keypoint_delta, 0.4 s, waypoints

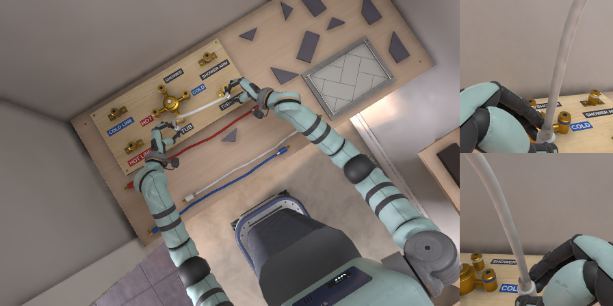R -4 1016 274, -73 66 -19, -31 -8 95, 13, tips 13 24 104, 17 50 106, 3 50 104. L -169 1016 169, 58 65 49, 61 5 -79, 13, tips 12 -24 104, 17 -49 106, 3 -49 105. Base. Camera 1147, 0 100 9, 100 0 0

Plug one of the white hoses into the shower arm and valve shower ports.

R499506510496499510504501486t503516495i500487495m500496498 L499505510492499508508501488t502483495i499512496m500504498 B588464521
